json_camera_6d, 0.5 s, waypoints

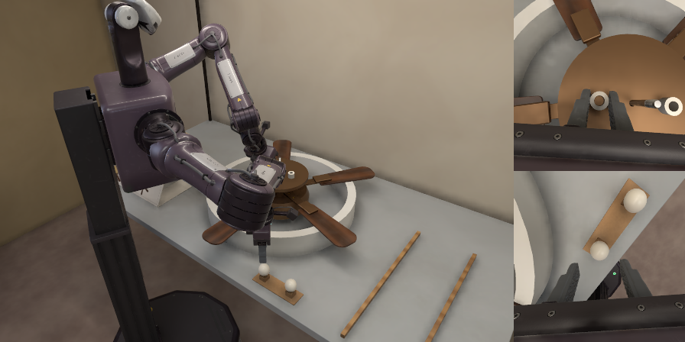R 18 237 1177, 4 85 53, -3 53 -85, 54. L 45 -18 1490, 32 50 80, 83 27 -50, 24. Base. Camera 944, -4 -85 -53
{"right": {"position": [0.018, 0.237, 1.177], "rotation": [0.999, -0.019, -0.043, -0.026, 0.533, -0.846], "gripper": 0.054}, "left": {"position": [0.045, -0.018, 1.490], "rotation": [0.463, -0.822, 0.331, 0.827, 0.267, -0.495], "gripper": 0.024}, "base": [0.000, 0.000, 0.000]}

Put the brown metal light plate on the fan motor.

{"right": {"position": [0.018, 0.237, 1.177], "rotation": [0.999, -0.020, -0.043, -0.026, 0.532, -0.847], "gripper": 0.054}, "left": {"position": [0.046, 0.003, 1.503], "rotation": [0.460, -0.824, 0.331, 0.827, 0.262, -0.498], "gripper": 0.000}, "base": [0.000, 0.000, 0.000]}
